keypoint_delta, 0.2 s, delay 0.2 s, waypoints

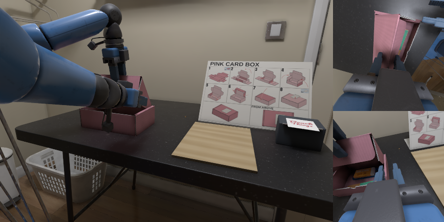R -89 129 611, 35 29 89, 93 0 -36, 26. L -180 75 721, 5 99 14, -35 15 -92, 35. Base. Camera 259, 0 26 97, 100 -1 0

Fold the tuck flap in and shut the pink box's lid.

R520489500496516496497516496 L485528461518498550513479537 B500500500
